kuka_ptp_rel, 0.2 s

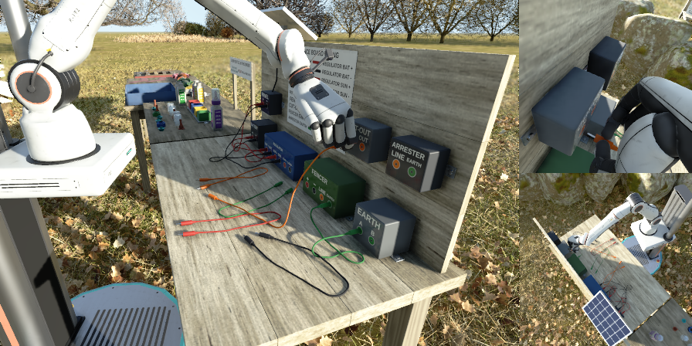R joints -4 33 92 142 -46 -52, 784 -47 212, 30 14 -94, 33 -94 -4, 0, tips 27 52 155, 26 77 156, 9 64 88, -15 62 79, -32 60 72. Torso joints 591. Base. Camera 520 -806 495, 6 91 -42, 100 -7 0

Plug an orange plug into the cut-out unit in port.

PTP_REL {A1 -0.16, A2 0.87, A3 -1.51, A4 0.74, A5 -0.60, A6 -0.45}
GRIP(0.1)
SET_thumb({thumb_x -0.2, thumb_y -2.9, thumb_z 2.0})
SET_index({index_x -1.0, index_y 2.9, index_z 2.0})
